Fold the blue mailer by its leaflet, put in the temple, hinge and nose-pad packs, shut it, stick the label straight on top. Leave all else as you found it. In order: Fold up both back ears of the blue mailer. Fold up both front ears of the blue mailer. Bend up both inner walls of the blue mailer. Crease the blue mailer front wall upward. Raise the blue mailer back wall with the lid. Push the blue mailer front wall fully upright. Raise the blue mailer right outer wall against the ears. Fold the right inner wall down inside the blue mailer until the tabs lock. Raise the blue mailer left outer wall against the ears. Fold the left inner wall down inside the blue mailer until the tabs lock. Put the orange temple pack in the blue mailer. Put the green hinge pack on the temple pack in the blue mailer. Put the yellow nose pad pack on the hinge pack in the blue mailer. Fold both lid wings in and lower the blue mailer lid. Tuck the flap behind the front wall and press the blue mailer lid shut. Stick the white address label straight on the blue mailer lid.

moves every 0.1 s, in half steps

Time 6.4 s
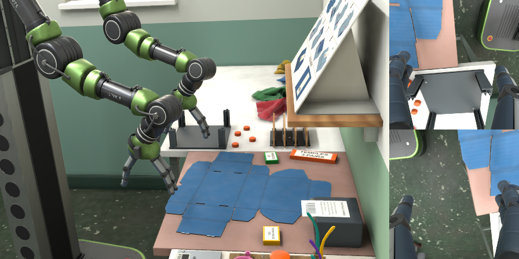C523 R458670558500600500594500466126t500425646i512574647m488574647e402583589 L483670649500600500406500534126t500575645i512426647m488426647e432585689

R498498502 L498498502
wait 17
R500498502498502498500t500501500i500499500m500499500 L500498502500498500500t500499500i500501500m500501500
R506496501495514493500t500509500i500491500m500491500 L507496507499486496500t500491500i500509500m500509500
R512496502491526489500t500512500i500488500m500488500 L516492512497474492500t500488500i500512500m500512500
R514492504490536485500t500511500i500489500m500489500 L522488519495464489500t500489500i500511500m500511500
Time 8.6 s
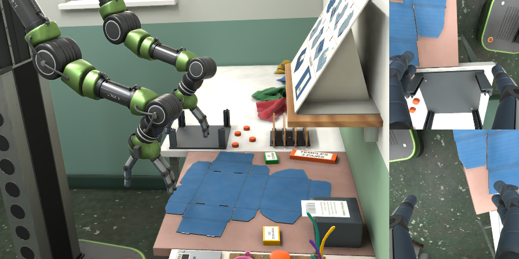C523 R459670558503600498592497461116t500433646i512566647m488566647e400584589 L484670649502600500404502528117t500568646i512434647m488434647e432586691

R513488506490540485500t500510499i500490499m500490499 L523482521494458487500t500489500i500511500m500511500
R511484508490542483500t500511500i500489500m500489500 L519480525493458489500t500489500i500511500m500511500
R511482510492544483500t500511500i500489500m500489500 L517478525493456489500t500489500i500511500m500511500
R507480511494544483500t500512500i500488500m500488500 L515478524495458491500t500489500i500511500m500511500
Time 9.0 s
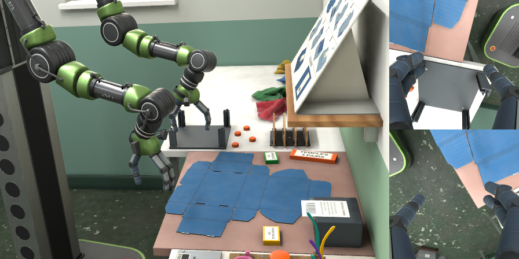C523 R461668559511599490579486441090t500446646i512553647m488553647e395587592 L488667653508600498400509504090t500554646i512447647m488447647e428588696

R506478513496544485500t500511497i500489496m500489496 L513476524495458491500t500489498i500511497m500511497
R504476515498542486500t500511493i500489492m500489492 L509474525495458493500t500489494i500511493m500511493
R502474516500542488500t500512486i500487485m500487485 L509472525493458493500t500488488i500512487m500512487
R498472518502542488500t500512486i500488487m500488487 L504472527493458495500t500488486i500512487m500512487
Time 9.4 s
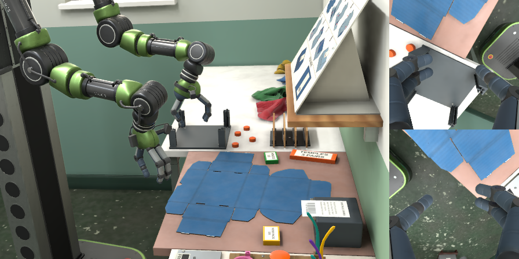C523 R462664561516598485561479423060t500460639i512537639m488537639e389589595 L490663657513599497403513479061t500540640i512462640m488462640e423590700

R497468520504544488500t500511490i500489491m500489491 L504470527492458497500t500489489i500511490m500511490
R493468523506544489500t500511496i500490497m500490497 L500468526492458499500t500489494i500510495m500510495
R493466525506542489500t500510499i500494499m500494499 L498466526492458499500t500490498i500509499m500509499
R490464527508542489500t500505500i500495500m500495500 L497464524490458499500t500494500i500505500m500505500
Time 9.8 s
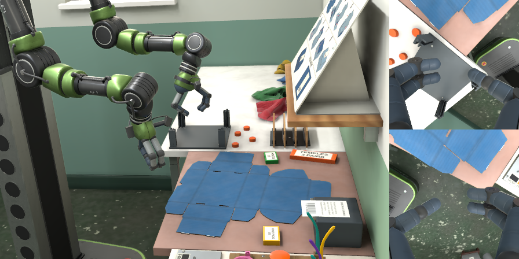C523 R462659564518597483538478410034t500474630i512525631m488525631e382592598 L491658661515599497411512455035t500527630i512475631m488475631e418592704

R488462529509542491500t500503500i500498500m500498500 L495464524490458499500t500495500i500505500m500505500
R488460531513540492500t500504498i500496499m500496499 L493462523490458501500t500498499i500502499m500502499
R485460532513540492500t500503500i500497500m500497500 L489460523490460503500t500494497i500505498m500505498
R485458536515538494500t500504498i500497499m500497499 L489458523489460505500t500498499i500501499m500501499
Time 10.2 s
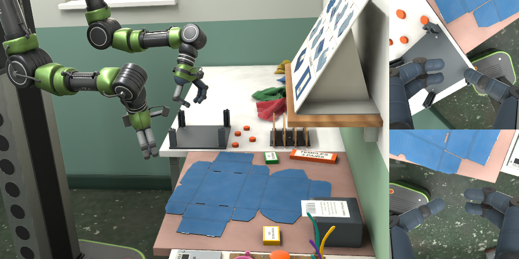C523 R460653569519597485514482403025t500479629i512521630m488521630e376593601 L490651665516599495425509435025t500521629i512479630m488479630e412593708

R483456538517538494500t500500501i500499501m500499501 L485456522487462504500t500496498i500503499m500503499
R480452542519538495500 L483456520487462504500t500501501i500500501m500500501
R478450543521536495500 L481454520487462504500
R477448547523536497500 L479452519487462506500t500502502
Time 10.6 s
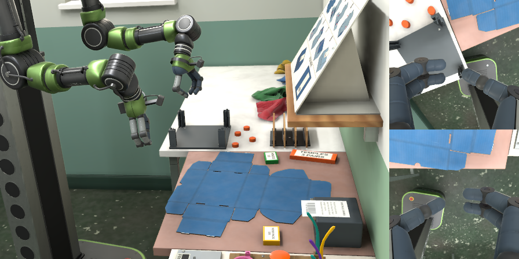C523 R458645576519598491492492401024t500479630i512520631m488520631e369594605 L488644668515598491441502419022t500520628i512480630m488480630e406594711

R477448549525534497500 L479450517487462506500
R477446551525532497500 L475450517485464508500
R475446549525530497500 L476452513485468508500
R481460536518520498500 L481464509489476507500
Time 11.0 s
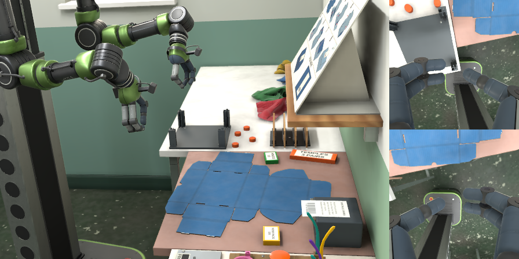C523 R454636584519598500473506404024t500479630i512520631m488520631e363594608 L484636670513598486460493409024t500521630i512480630m488480630e400594712

hold
hold
hold
hold
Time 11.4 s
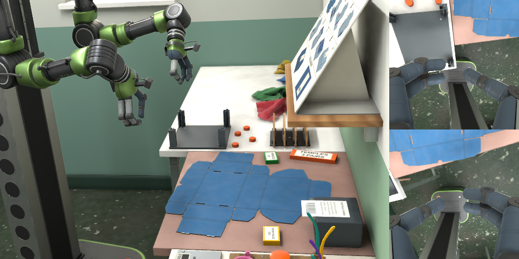C523 R453634587520598504469510406024t500479630i512520631m488520631e361594609 L483633671513598484465490407024t500521630i512480630m488480630e398594713

B502498501
B508493504
B516485508
B525477511
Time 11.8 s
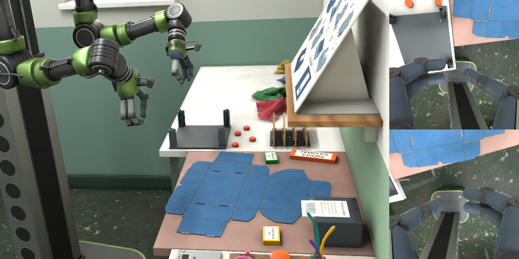C523 R455633585520598504470510405024t500479630i512520631m488520631e364594605 L484633670513598484466489407024t500521630i512480630m488480630e400594709

B533470515
B540465518
B544460520
B547457521
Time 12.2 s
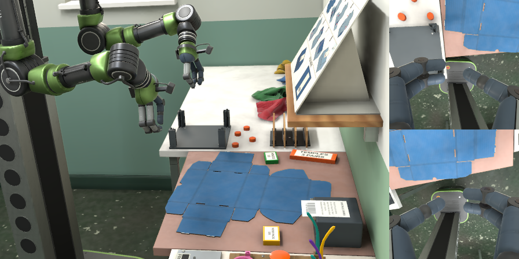C523 R470634570520598505475510404024t500479630i512520631m488520631e378594586 L495633656514598485471490405024t500521630i512480630m488480630e408594692

B549456523
B550456523
B548458522
B545460521
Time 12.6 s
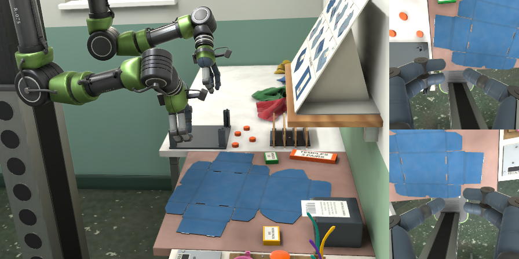C523 R490634553519598507481510402024t500479630i512520631m488520631e397594563 L509634640514598486477490403024t500521630i512480630m488480630e420594671

B540464519
B534469516
L495498505 B527476512
B519483509
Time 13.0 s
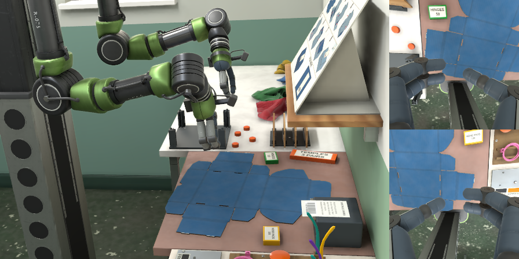C523 R506634541519598508486511402024t500479630i512520631m488520631e411594547 L521634629515598487482490402024t500521630i512480630m488480630e429594656

B510491505
R495496507
hold
hold
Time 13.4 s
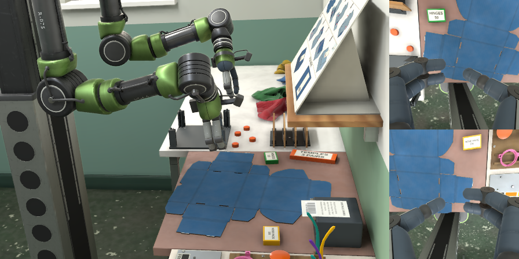C523 R508633540519598508487510401024t500479630i512520631m488520631e414594545 L522633628515598487483490402024t500521630i512480630m488480630e431594654

hold
hold
hold
hold
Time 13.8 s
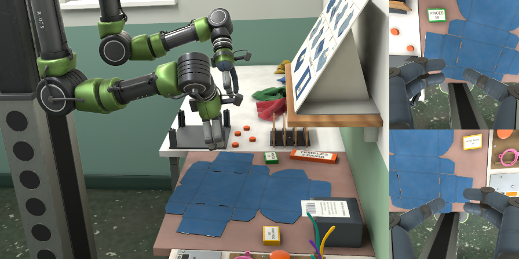C523 R508634540519598508487510401024t500479630i512520631m488520631e414594545 L522634628515598487483490402024t500521630i512480630m488480630e432594654

hold
hold
hold
hold
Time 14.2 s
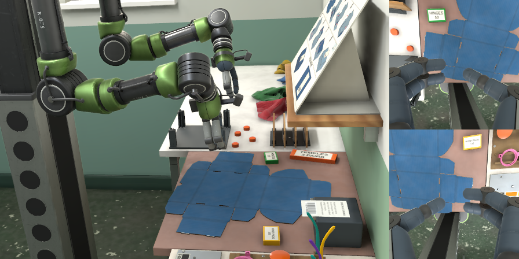C523 R508634540519598508487510401024t500479630i512520631m488520631e414594545 L522633628515598487483490402024t500521630i512480630m488480630e431594654

hold
hold
R498502500 L498502500
R498512500e500514500 L498512500e500514500
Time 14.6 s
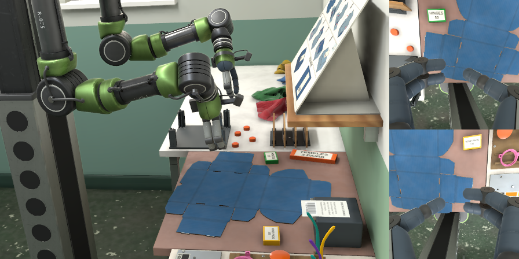C523 R508634540519598508487510401024t500479630i512520631m488520631e414594545 L522634628515598487483490402024t500521630i512480630m488480630e432594654

R496528501e500530500 L496528501e500530500
R496546501e500546500 L496546501e500546500
R498560502e500552500 L498560502e500552500
R500562500e500554500 L500562500e500554500
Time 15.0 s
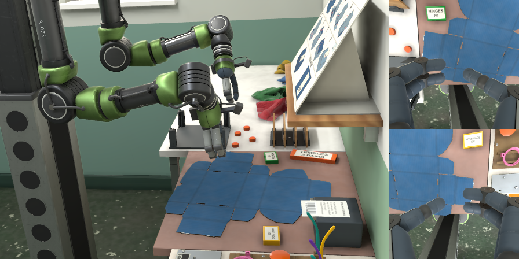C523 R508640540519598508487510401024t500479630i512520631m488520631e414600545 L522640628515598487483490402024t500521630i512480630m488480630e431600654

R498562500e500554500 L500562500e500554500
R498556500e500554500 L498556500e500554500
R498552500e500554500 L498552500e500554500
R498552500e502554500 L496552499e500554500
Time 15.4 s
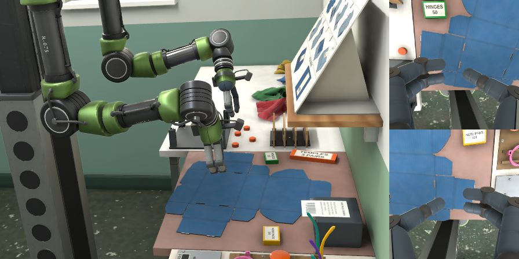C523 R508651540519598508487510401024t500479630i512520631m488520631e414610545 L522651628515598487483490402024t500521630i512480630m488480630e431610654

R498550500e502554500 L498550500e502554500
R498552500e502554500 L498552500e502554500
R498550500e502554500 L498550500e502554500
R498548500e502554500 L498548502e502554500
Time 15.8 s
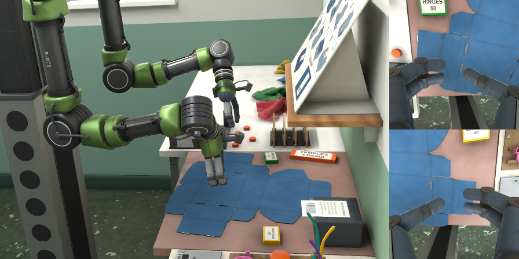C523 R508659540519598508487510401024t500479630i512520631m488520631e414619545 L522659628515598487483490402024t500521630i512480630m488480630e431619654

R498538502e502554498 L498538502e504554501
R498524502 L498524502
hold
hold
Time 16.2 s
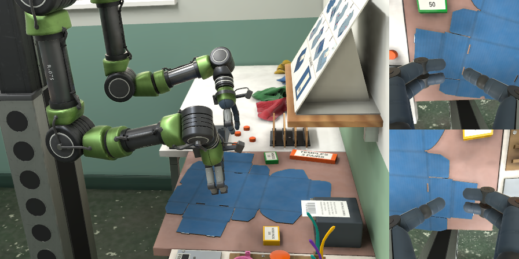C523 R508664540519598508487510401024t500479630i512520631m488520631e414625545 L522664628515598487483490402024t500521630i512480630m488480630e431625654

R498500500 L498500500
hold
hold
R526522514503502496500 L527522481496504497500
R553544527507506493500 L556544461491508495500
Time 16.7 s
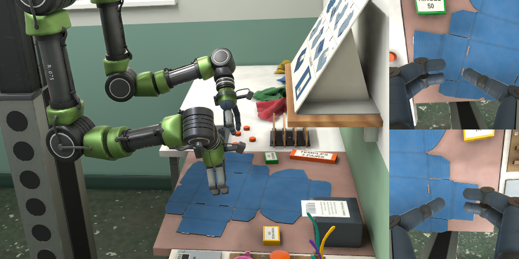C523 R510666541520598508486511402024t500479630i512520631m488520631e415625545 L524666627516598486482489402024t500521630i512480630m488480630e432625654

R573562540510508489500 L580562446489512494500
R581568541510508489500 L587568441487514494500
R583568544510508487500 L587568439487514494500
R581568543510510487500 L585568439485514492500
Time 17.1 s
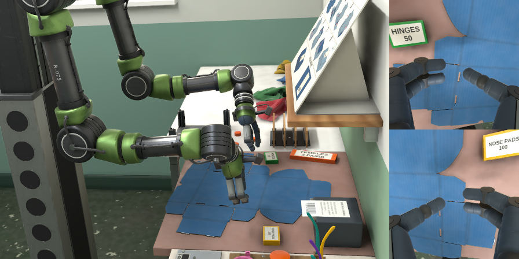C523 R524677548526596513483517403024t500479630i512520631m488520631e421625543 L539678617517596478474482405024t500521630i512480630m488480630e446624653

R579568543510510487500 L585566441485514492500
R575566541508508487500 L580566444487512492500
R558562530505506491500 L558560458491508495500
R536554519 L534552472
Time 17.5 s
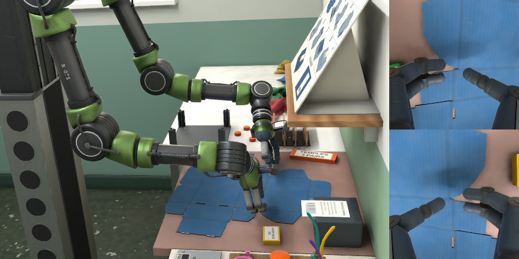C523 R536688554531594515479522405024t500479630i512520631m488520631e430624542 L552689608518594470467477408024t500521630i512480630m488480630e462620650

R517542510 L512540486
R503530506 L501528492
R499516508 L493516491
R498506512 L491508489
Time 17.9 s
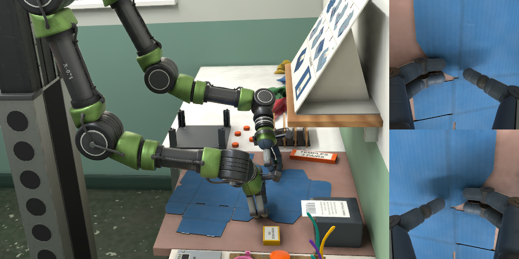C523 R538693556532593515479523405024t500479630i512520631m488520630e433624542 L552693606519593469467477409024t500521630i512480630m488480630e466619650

R498504512 L491504491
R501504508502498500500 L493502495500498500500
R504502503502496500500 L494502499500496500500m500499501
R506502499502492500500 L494502499500494500500
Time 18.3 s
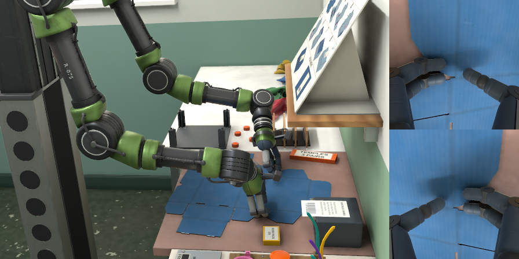C523 R538693557532593516480523405024t500479630i512520631m488519629e433623542 L552693605520593470468477408024t500521630i512480630m488481630e465619649

R508502497500490500500 L492502501500490500500m500499502
R513500496500490500500 L490502501500490500500m500498502
R513500496500488500500 L488502502498488500500
R513500496500488498500m500503503 L488502502498488500500m500498502
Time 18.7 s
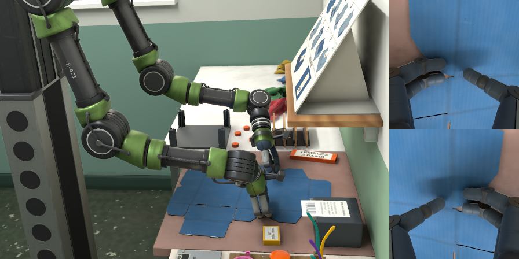C523 R540693556531593518486523404023t500479630i512520631m488518629e437623541 L551693605522593471473477406024t500521630i512480630m488481630e462620649

R510500497500488498500 L488502502500488502500
R510500497m500504504 L488504500500490502500m500498502
R506502497500494500500 L490504501
R506502497500494500500m500505504 L492504501500496500500
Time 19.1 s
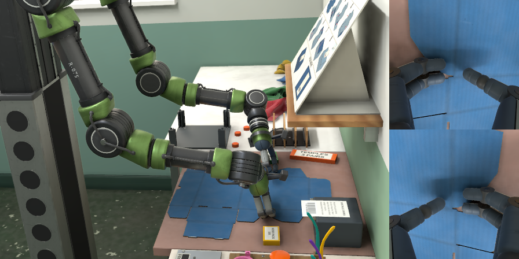C523 R541693556530593520491523403023t500479630i512520631m488518629e440622541 L550693605523593472478477405024t500521630i512480630m488480631e459621650

R503500494 L493502505500496500500
R502496488m500506504 L494498511
R498488473m500507504 L498488526
R493478463 L501478538
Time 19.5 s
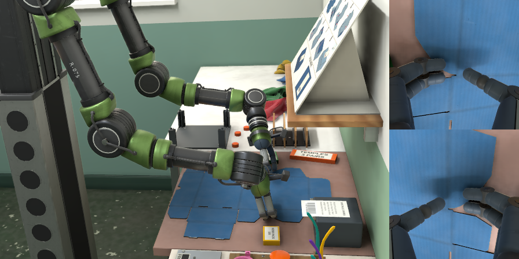C523 R541692553530593520492523403025t500479630i512520631m488522633e441622540 L550692608523593472479477405024t500521630i512480630m488480632e458622650

R492478469m500505502 L501478534
Rm500499499 Lm500500499
Rm500496498 Lm500501499
R498498498
Rm500497498
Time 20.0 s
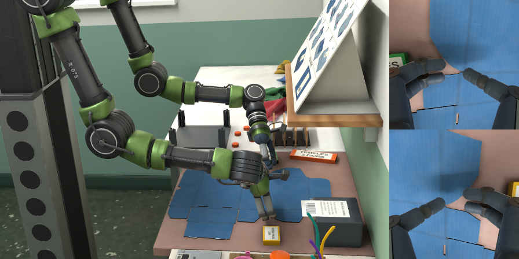C523 R541690550530593520492523403025t500479630i512520631m488521632e440622539 L550690611523593472479477405024t500521630i512480630m488480631e457622651

hold
R481496493497502506500 L486498512504500503500
R448494485490506513500 L465496534513502510500
R416494476485510520500 L444494553520502515500
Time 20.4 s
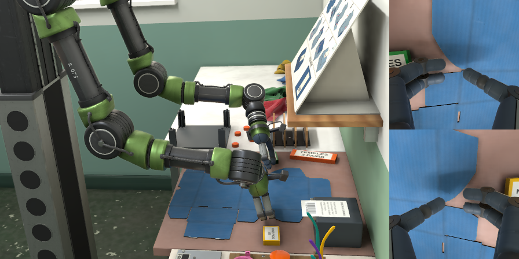C523 R538690549528594518491522403024t500479630i512520631m488520631e438622539 L548690613521594474479479404024t500521630i512480630m488480631e456622652

R397494472482512526500 L433492565526502518500
R414502476486510528500 L444500557523502521500
R450518485494506531500 L469518534518502529500
R485530494500504530500 L494530513512502530500
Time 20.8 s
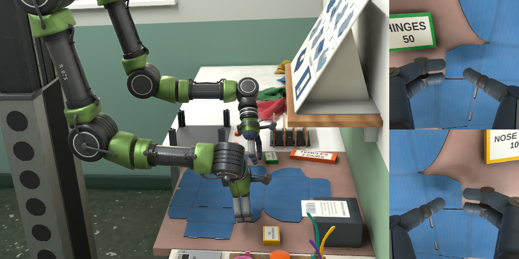C523 R523690545514599509483512402024t500479630i512520631m488520631e430624541 L538690623510599486480489403024t500521630i512480630m488480631e452623652

R502534498503502525500 L504534501507500525500
R504526501502500516500 L502528498504500515500
R498514502
hold
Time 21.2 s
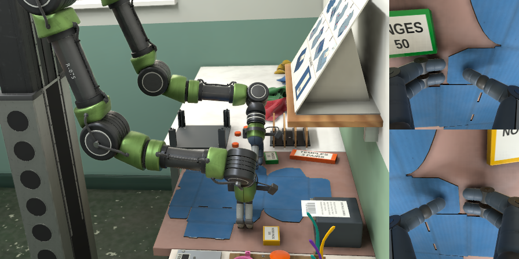C523 R524695545502599510481511402024t500479629i512520631m488520630e436623540 L539695623498599490481489402024t500521629i512480630m488480631e459621652

hold
hold
hold
R498504500 L497504495t500501501
R498502500 L497502492
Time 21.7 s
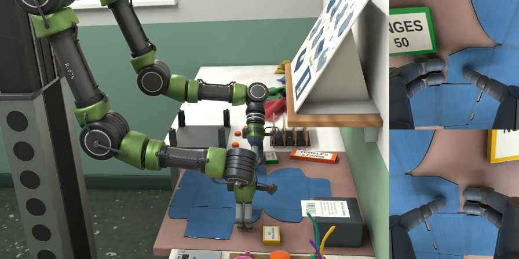C523 R524695545502599510481511402023t500479629i512520631m488520630e437623540 L539695623498599490481490402023t500520629i512480630m488480631e460621652

R499502504 L495502489
R501502508 L496502487t500502501
R501502510t500499501 L494502487
R501502510 L494502487t500503501
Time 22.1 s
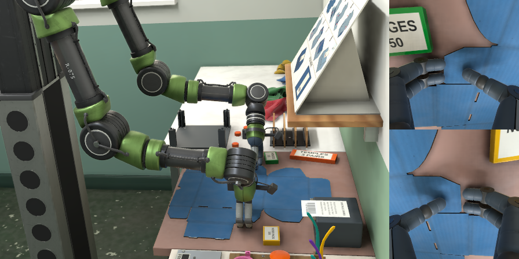C523 R524695546502599510481510402023t500480629i512520631m488520630e437623540 L539695621498599490481490402024t500520629i512480631m488479631e459621651

R499502508
R499500506 L495502491t500502501
R499496504t500498502 L495496491
R499490504 L495492491t500499499m500502499
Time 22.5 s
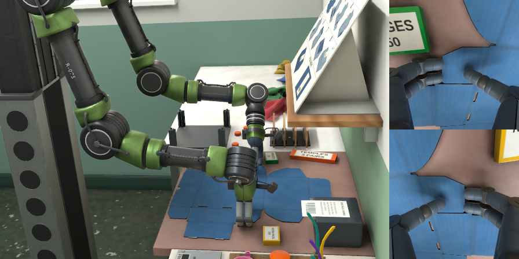C523 R524695547502599510481510402024t500479630i512521631m488521631e437623540 L539695620498600490481490402028t500522630i512477631m488477631e459621651

R499482506t500498501 L495484491t500496498i500504498m500504498
R499476508t500499500i500498499 L495476491i500504498m500504498
R499470510t500501499m500497499 L493470489t500497499
R500466514i500496498m500496498 L494466487t500498499i500505498m500505498
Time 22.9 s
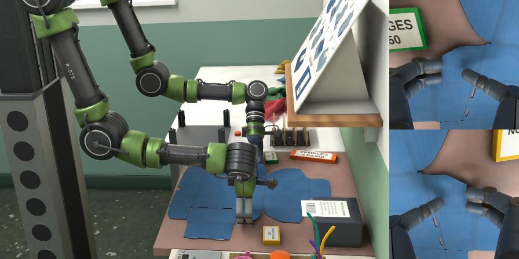C523 R524692547502599510481510402028t500478630i512523632m488523632e436623540 L539692619498600490481490402025t500519628i512477631m488477631e458622651

R502464518502500500500i500495498m500495498 L493464481498500502500t500502501i500503499m500503499
R503464525504500499500i500494498m500494498 L493462477496500501500i500504499m500504499
R504464529510500497500i500493497m500493498 L492464471490500503500m500505499
R504466533517500496500i500492497m500492498 L490466466481500504500i500506499m500506499
